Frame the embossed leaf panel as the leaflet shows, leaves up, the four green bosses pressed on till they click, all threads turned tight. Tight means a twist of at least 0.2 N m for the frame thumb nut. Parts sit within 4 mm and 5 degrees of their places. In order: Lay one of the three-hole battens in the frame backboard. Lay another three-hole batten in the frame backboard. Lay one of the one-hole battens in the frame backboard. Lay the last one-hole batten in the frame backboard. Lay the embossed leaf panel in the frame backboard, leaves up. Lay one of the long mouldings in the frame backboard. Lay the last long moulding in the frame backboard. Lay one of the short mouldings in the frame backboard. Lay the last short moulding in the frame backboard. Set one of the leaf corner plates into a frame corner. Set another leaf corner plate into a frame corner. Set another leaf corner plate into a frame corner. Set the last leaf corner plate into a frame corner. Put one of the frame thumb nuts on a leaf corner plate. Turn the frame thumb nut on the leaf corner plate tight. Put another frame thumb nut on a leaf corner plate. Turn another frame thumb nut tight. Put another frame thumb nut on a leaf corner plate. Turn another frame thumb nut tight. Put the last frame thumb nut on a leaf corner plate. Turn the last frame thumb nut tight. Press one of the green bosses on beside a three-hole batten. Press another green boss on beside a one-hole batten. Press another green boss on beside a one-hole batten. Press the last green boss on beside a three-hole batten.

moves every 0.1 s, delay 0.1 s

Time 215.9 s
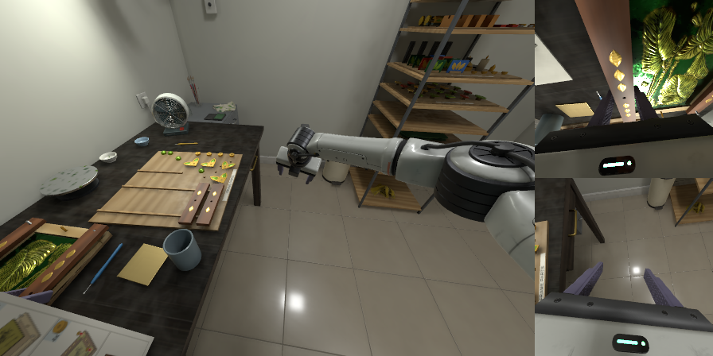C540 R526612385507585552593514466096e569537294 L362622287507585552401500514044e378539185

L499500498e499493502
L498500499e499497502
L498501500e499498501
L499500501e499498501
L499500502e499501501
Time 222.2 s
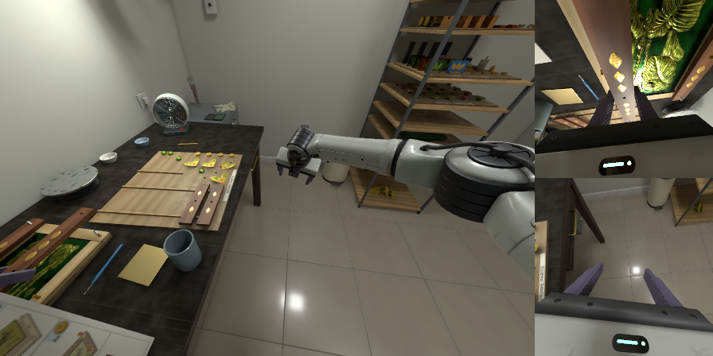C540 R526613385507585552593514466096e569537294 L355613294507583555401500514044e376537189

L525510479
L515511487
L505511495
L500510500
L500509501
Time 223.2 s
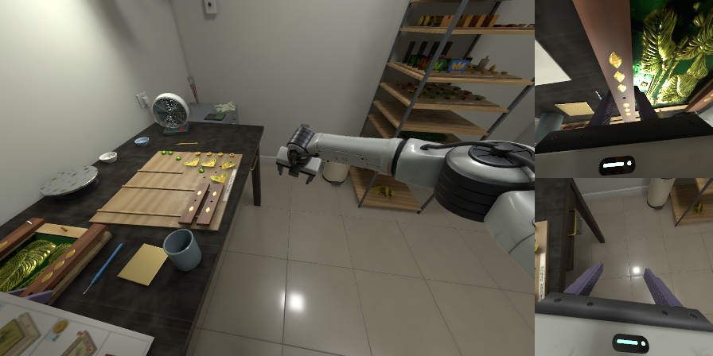C540 R526612385507585552593514466096e569537295 L362623288508583556401500514044e378535186

Le498501503
hold
hold
L500505499
L500502499
L500500499
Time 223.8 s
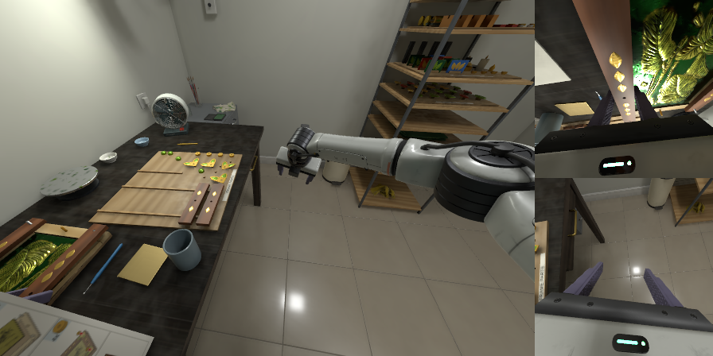C540 R526612385507585552593514466096e569537294 L362623288508583556401500514044e378535186

L501498499
L500498499
L499499500
hold
L500500499
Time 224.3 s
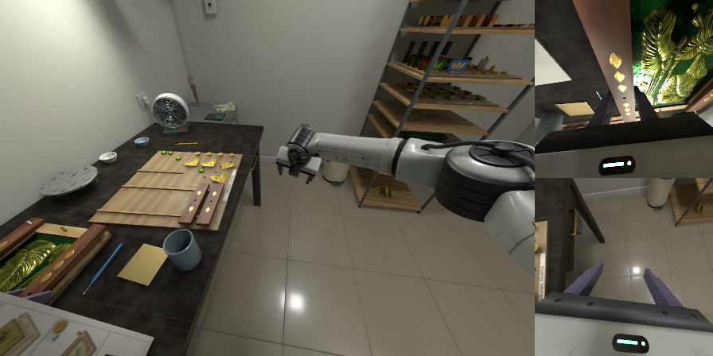C540 R526612385507585552593514466096e569537294 L362622287508583555401500514044e378535186

hold
L501500499
hold
L501500500
hold
L501500501
L500500502
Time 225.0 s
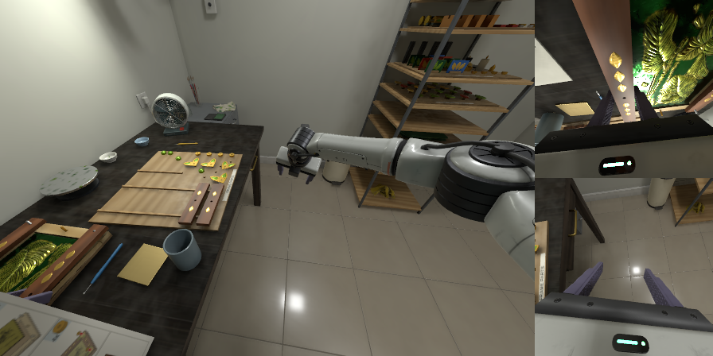C540 R526612385507585552593514466096e569537294 L362623287508583555401500514044e378535186

L499500501
L498500500
hold
L499501499
L500501498
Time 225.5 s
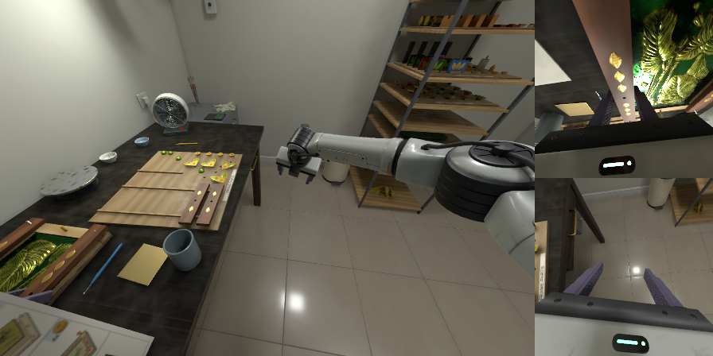C540 R526612385507585552593514466096e569537294 L362623288508583555401500514044e378535186

L500501499
L501501500
L501503500
L501504500
L500503500
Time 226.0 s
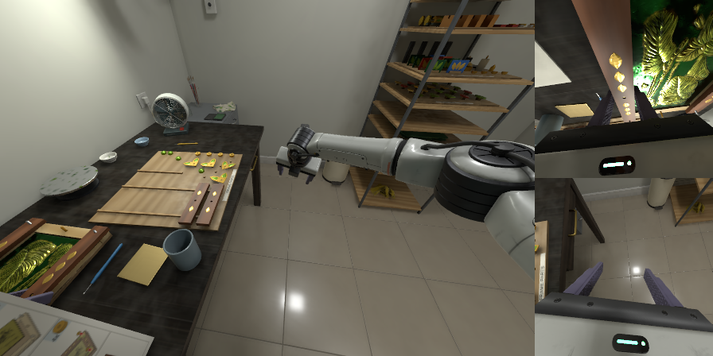C540 R526612385507585552593514466096e569537294 L362624287508584554401500514044e378535186

hold
hold
L500498500502500500500
L500496500
L500494500502500500500
L500494501
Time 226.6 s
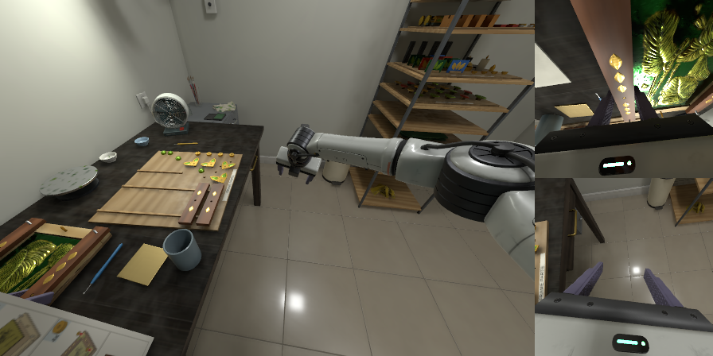C540 R526612385507585552593514466096e569537294 L362623287508583556401500514044e379535185

L500496501501500500500
L499499501
hold
L501500501
hold
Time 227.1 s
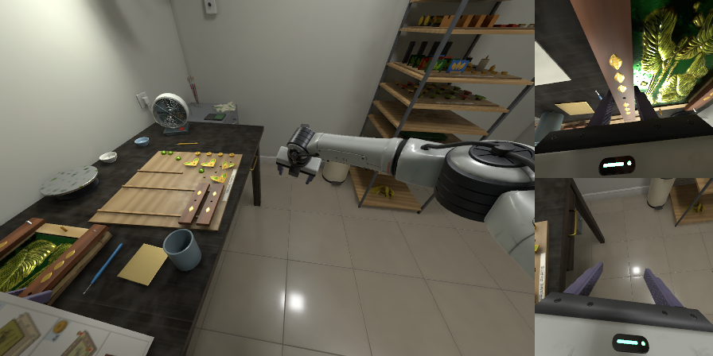C540 R526612385507585552593514466096e569537294 L362622288508582557401500514044e379536185

L502501500
L502501499
L501500498
L500500498
L499500498
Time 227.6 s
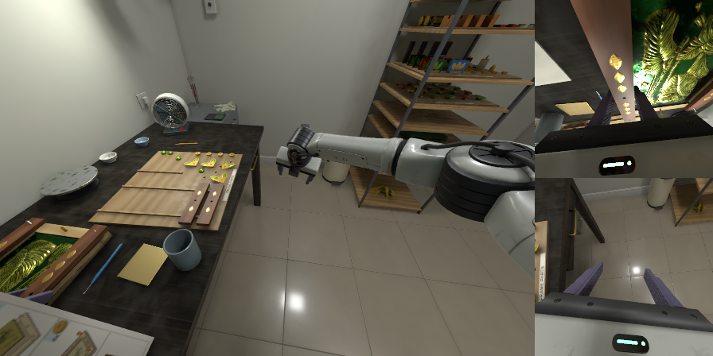C540 R526612385507585552593514466096e569537294 L362623287508582557401499514044e379535185

L499500499
L498500500
hold
L499500501
L500500502500500500500
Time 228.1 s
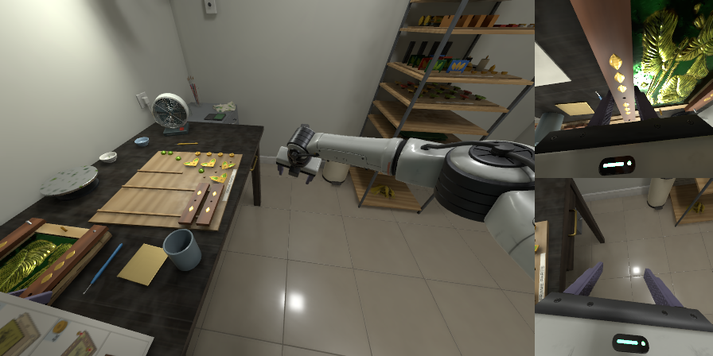C540 R526612385507585552593514466096e569537294 L362623287508582557401500514044e379536185

hold
L501501500
L501501499
L501503499
L500503499
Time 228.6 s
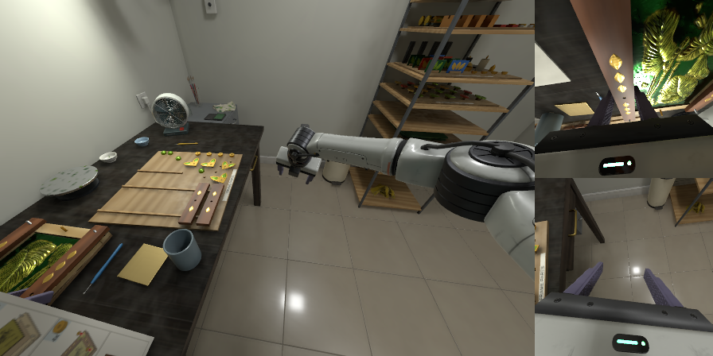C540 R526612385507585552593514466096e569537294 L362623288508582557401500514044e378536185

L500503500
L500501500
hold
hold
L500498500502500500500
L500496500e502498498
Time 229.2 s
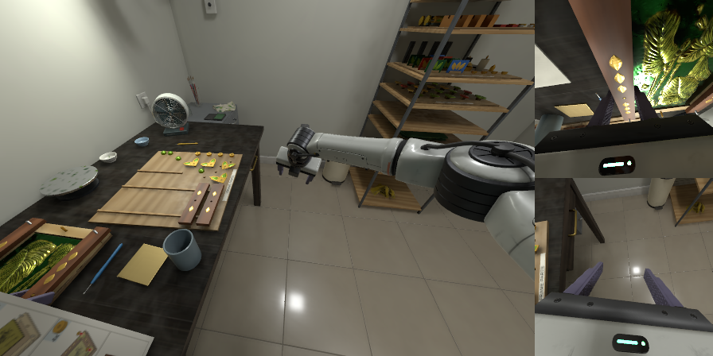C540 R526612385507585552593514466096e569537294 L362624287508582557401500514044e379536185

L500494501503500499500e501493499
L500494501
hold
L499499500
hold
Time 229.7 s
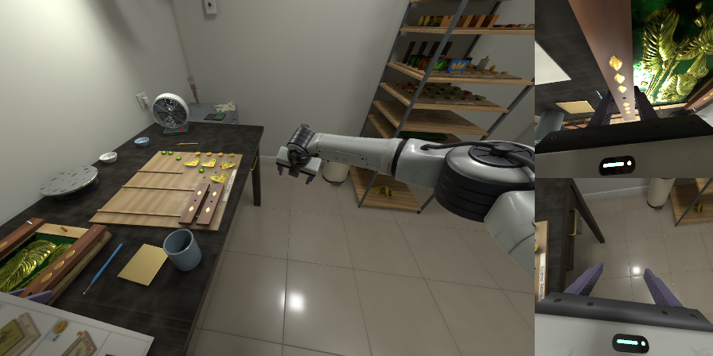C540 R526612385507585552593514466096e569537294 L362622288509581559401500514044e379534185

L500500500
L500501499
L501501499
hold
L501500500
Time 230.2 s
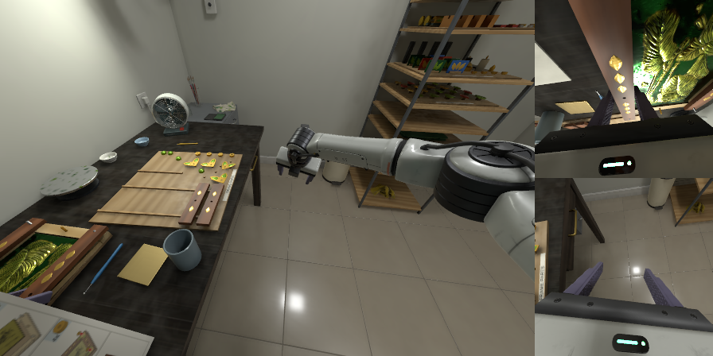C540 R526612385507585552593514466096e569537294 L362623287509580559401500514044e379535185

L501500501
hold
L500500501
L499500501
L499500500
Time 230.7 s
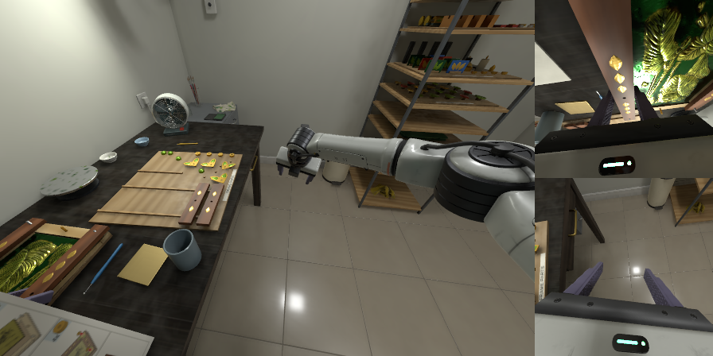C540 R526612385507585552593514466096e569537294 L362623288509581558401500514044e379534185

L499500500
L499500499
hold
L500500499
L501501500
